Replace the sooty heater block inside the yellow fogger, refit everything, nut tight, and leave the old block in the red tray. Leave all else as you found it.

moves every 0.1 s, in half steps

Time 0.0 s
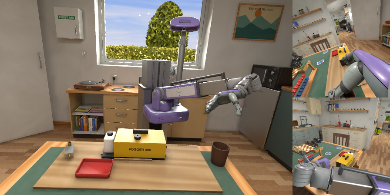C516 R581554402467556424409502542093t515490622i521603619m504605623r487605619l472601598e609535450

R498498501
R498496501
R498490501
R496482501e500484500
R496474501e498474501
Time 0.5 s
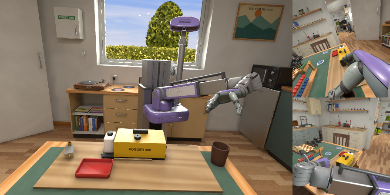C516 R581552402467556425409502542093t515490622i521603619m504605623r487605619l472601598e609534450

R498466501e500466500
R498460501e500460500
R498450501e500452500
R496444501e500448500
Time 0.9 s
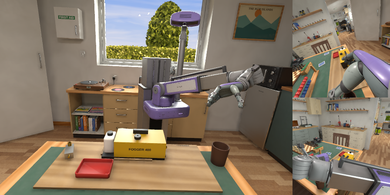C516 R581545402467556424409502542093t515490622i521603619m504605623r487605619l472601598e609525449

R498446501e500448500
R498448501e500450500
R498456501e500458500
R496464501e500466500
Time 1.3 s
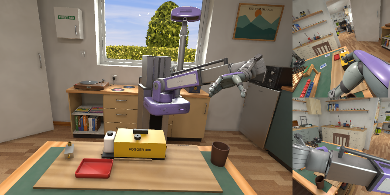C516 R581533402467557425409502542093t515490622i521603619m504605623r487605619l472601598e609515449

R496460501e500460500
R498454501e500454500
R498450501e502450499
R498452501e502452499
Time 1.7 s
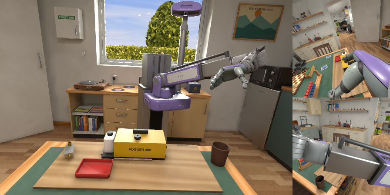C516 R581525402467556425409502542093t515490622i521603619m504605623r487605619l472601598e609506449

R496450501e500452500
R496450501e500452500
R498450501e500452500
R498462501e500462500
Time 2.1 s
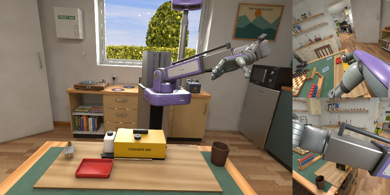C516 R581514402467557425409502542093t515490622i521603619m504605623r487605619l472601598e609496449

R498460501e500460500
R496454501e500456500
R496452501e500454500
R496450501e500452500
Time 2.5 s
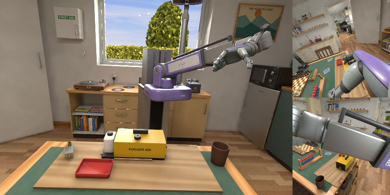C516 R581506402467556424409502542093t515490622i521603619m504605623r487605619l472601598e609487449

R498450501e502452499
R498450501e502450499
R498450501e502452499
R496452501e500454500
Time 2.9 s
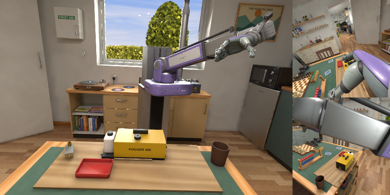C516 R581497402467557425409502542093t515490622i521603619m504605623r487605619l472601598e609477449

R497450503e500452500
R496452501e500454500
R498450501e502452499
R498454501e500454500
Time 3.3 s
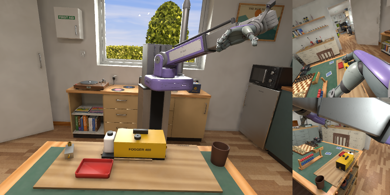C516 R581486402467556425409502542093t515490622i521603619m504605623r487605619l472601598e609468449

R496458501e500458500
R496466501e498466501
R496474501e501474502
R498484501
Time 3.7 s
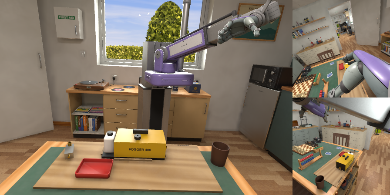C516 R581479402467556424409502542093t515490622i521603619m504605623r487605619l472601598e609460450

hold
hold
hold
hold
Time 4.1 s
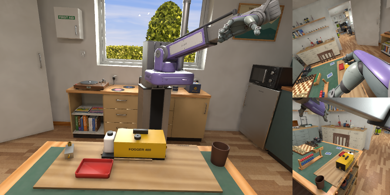C516 R581478402467556425409502542093t515490622i521603619m504605623r487605619l472601598e609460449

B496502500
B487506500
B479510500
R498494509 B479511500
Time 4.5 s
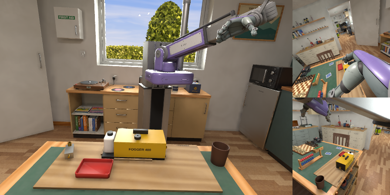C516 R582478409467556424409502542093t515490622i521603619m504605623r487605619l472601598e610459455

B488506500
hold
hold
hold
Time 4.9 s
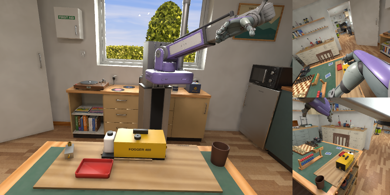C516 R582478410467557425409502542093t515490622i521603619m504605623r487605619l472602598e610460458

hold
hold
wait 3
Ri501500500r500493502l500499501
Ri502500500m501500500r500469502l501484506
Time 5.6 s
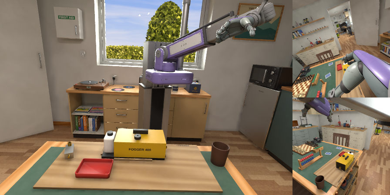C516 R582478411467556425409502542093t515490622i521603619m504605623r487605619l472601598e611460458

Rm502500500r502439484l505455503
Ri502500500m502500500r503436461l508439485
Rr501457457l508450470
Rr501486474l505473472
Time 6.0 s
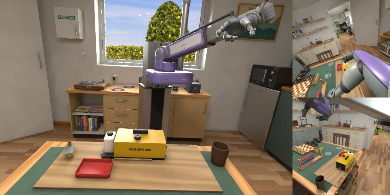C516 R582478411467556425409502542093t515490622i524603619m506605623r489535590l478542590e611459458

Rr502497490l503491483
Rr501499497l502497492
R490504494502498501500t500504500i500497501m500497500r500498497l502499495
R477512486505496505500t500507500i500494502m500493500
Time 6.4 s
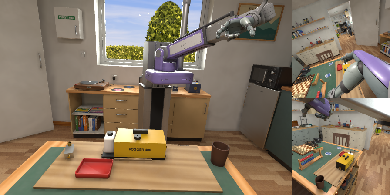C516 R582478410467557425409502541093t515491622i524603619m506605623r491532579l481533572e610460458

R458526470509492510500t500510500i500491503m500490500
R439540455514486513500t500511500i500492502m500489500r500500499
R422552445521482517500t500511500i500491502m500489500
R409560443524480520500t500511500i500491501m500489500
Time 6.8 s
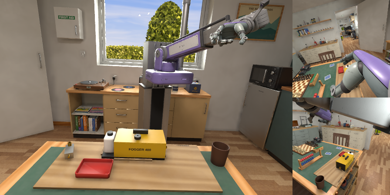C516 R571486402468561428406490533074t515503622i524593622m506592623r491531578l481533571e601467452

R399564446527480521500t500510500i500490501m500489500l501500500
R395566451527480521500t500508500i500489500m500488500
R394568457527480521500t500506500i500494500m500495500
R394568464529480521500t500505500i500495500m500495500
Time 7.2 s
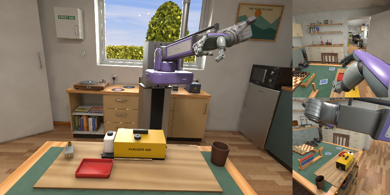C516 R550501391467570436406470516051t515514622i524581623m506579623r491531578l481532571e583480445

R392568471529480523500t500501500m500497499
R390568477529480523500t501515497i499488499m500487497r500499497l501499498
R389570484531480522500t500497500i500498500m500499500r500500499l501500500
R389572490533480520500t500499500
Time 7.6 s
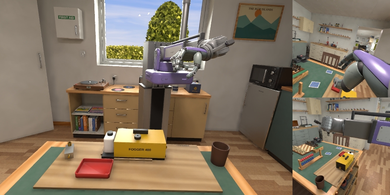C516 R528516386464577447411455494034t516523621i523573623m506571621r491531577l482532570e564493442

R391570498531480520500t499495501
R390572506531478520500
R391572512533478520500
R393572518533480520500
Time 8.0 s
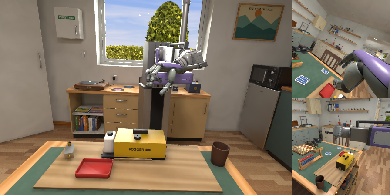C516 R506531387460582460421447470044t515517622i524577623m506576623r491531578l482532570e544504444

R408572522530492510500
R434572523524512497500
R460570520518532482500
R482566516515546473500
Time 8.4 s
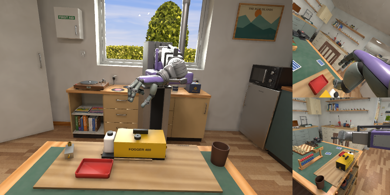C516 R492544391458587475421451463044t515518622i524577623m506577623r491531578l482532570e533512441

R493560512512554468500
R499558511509558466500
R500552508508554469500
R500542508507546475500
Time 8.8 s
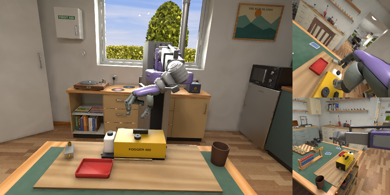C516 R491559395475597496403475498044t515518622i524577623m506577623r491531578l482532570e531515426

R502526506507530481500
R501512504504514491500
hold
hold
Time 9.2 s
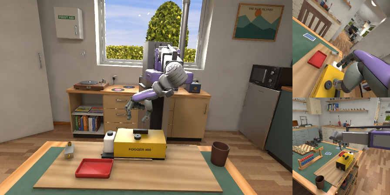C516 R491563396483599502402483511044t515518622i524577623m506577623r491531578l482532570e529516421

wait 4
R499496502
hold
hold
hold
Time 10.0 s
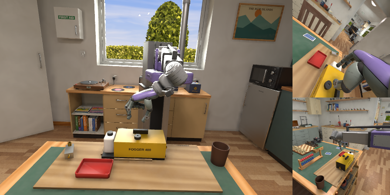C516 R491563396483599502402483510044t515518622i524577623m506577623r491531578l482532570e529515421

R499516504499500496500t500504500i500497500m500497500
R500536508499500490500t501510498i499495500m500495499r500500499l501500500
R503552512498500486500t500502500i500499500m500499500r500500501l500500501
R504562513499500482500t500504500i500498500m500498500r500500499
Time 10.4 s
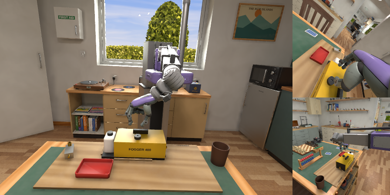C516 R492571397490599501401490511035t515523621i524574623m506573622r491531578l482532570e527519422

R504566513499500482500t499498501i501500500m500501501r500500501
R502564514498500484500i500498500m500499500r500500499
R501552510499500490500t500502500i500495500m500496500
R500538506t500505500m500495500
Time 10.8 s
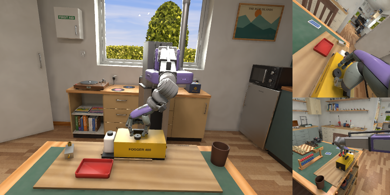C516 R493584399500600500401500511033t515523622i524570623m506571623r491531578l481532571e523527425

R500520500499500498500i500495500m500495500
Rt500505500i500495500m500495500
Rt500499500i500495500m500495500
Ri500495500m500495500
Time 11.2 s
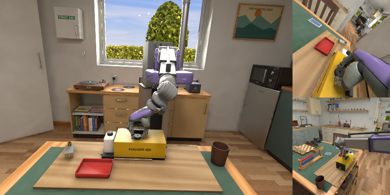C516 R493585399500600500401500511025t515525622i524565623m506565623r491531578l481532571e523529424

Ri500499500m500495500
Rt501509498i499496499m500497499l501500500
R501498502500498500500t502522493i498490497m500492496r500499496l502500497
R502498501500486500500t503530489i498485496m500488494l502499496
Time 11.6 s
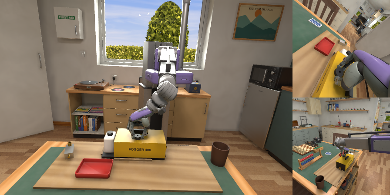C516 R493585399500600500401500510023t515526622i524564623m506564623r491531577l482532570e523529425

R501498502500472500500t503528489r500499496
R499498502500454500500i498485496m499487494r500499496l502499496
R499498502500440500500t502527489i497484496m499486494r500499496l502500496
R501498502500428500500t503531487i497483495m499484493r500499496l502500496
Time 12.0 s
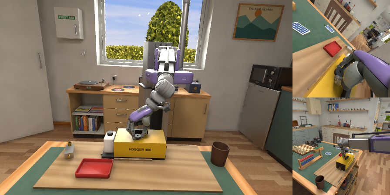C516 R493585399500600501403500474021t516528622i524564623m506564623r492530572l483531564e522529432

R501498502498420501500t503534484i497481494m499483492r500499496l501500496
R499498502498422501500t503534483i497480493m499482491r500499496l501499496
R499498502498432501500r500499496
R499498502500458500500r500499496l500500497
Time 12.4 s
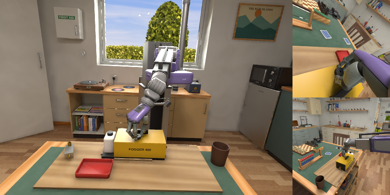C516 R493585399499600500428500431020t516529621i526563623m505564622r492529568l484530559e516529444

Rr500500496
hold
hold
R501498502499476498500t503529487i495482495m501485493r500500497l501501499
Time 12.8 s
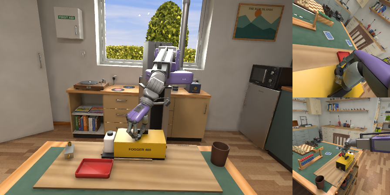C516 R493585399500600500431500427019t515529621i526563623m504563622r492529566l483530557e514529446

R501498502499448498500t503526489i495484495m501487494
R501500502500424500500t503523491i495484496m501488495
R501500502500410500500t503521492i496485496m501488495
R499498502500402500500t502520493i497486496m501489496
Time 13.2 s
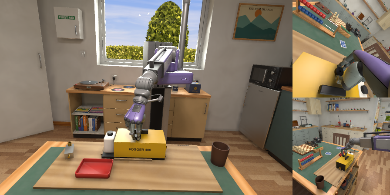C516 R493585399499600501480500402020t515529621i525565623m505564623r492528564l483531556e504529450

R499500502499398498500t502519493l500500501
R501500502499392498500t502518494
R501500502499386498500
R501498504501382498500t502517494
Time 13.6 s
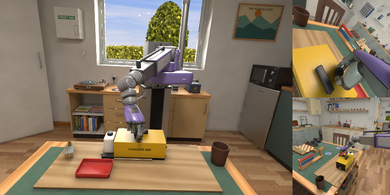C516 R493585399499600500554500416020t514529622i525564623m506565623r492528564l483531556e487529445

R501498504502382499500t503518494i497487497m500489496
R501500504502382499500
R499500504501382498500
R499500504501384498500
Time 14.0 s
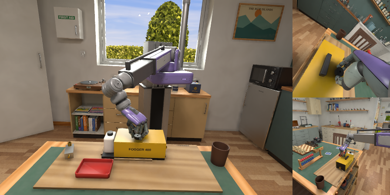C516 R493585399500600499598500483021t513529622i525564623m505564623r492528564l483531556e476530426

R499500504502384499500
R499500504502392501500t502510497i498493499m501494498
R499500502504412501500t500501500i500499500m500499500r500500499
R499498502504440501500t500499500i500501500m500501500r500500501
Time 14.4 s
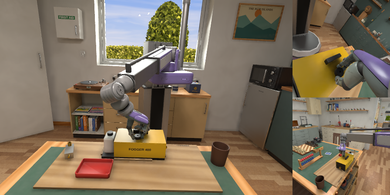C516 R493585399500600499587500550023t513527622i525564623m505565623r492528564l483531556e479530407

Rr499500500
R499498502501508502500i500501500m500501500r500500499
R499498502500538500500t500499500i500502500r500500499
R499498502500564500500t500496500i500506500m500504500
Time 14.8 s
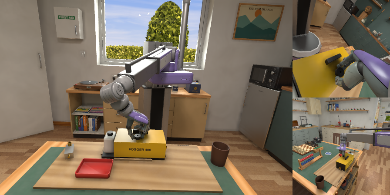C516 R493585399500600500592500540026t513526622i525566623m505568624r492528565l483531557e479530407

R499500502500590500500t501493500i500509500m500508499r500500503l500499505
R501500502500606500500t502493500i499509500m501511499r499502509l500499507
R501498502498612501500i499506499m501506499l500500507
R501496502498612501500t501498500m501502500r499501505
